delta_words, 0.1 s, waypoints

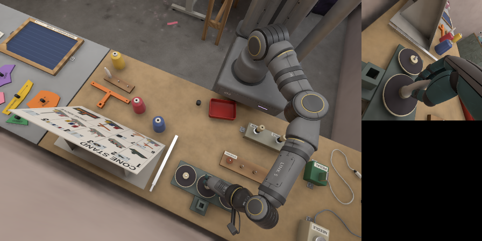R 141 683 11, 0 100 1, -74 0 67, 9, tips 11 29 103, 18 52 105, 3 50 105. Base. Camera 761, 5 93 36, 100 -5 0

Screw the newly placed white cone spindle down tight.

R down 1 near 1 tipaway 0 close 9t510526487i499481492m500490495 B501500500
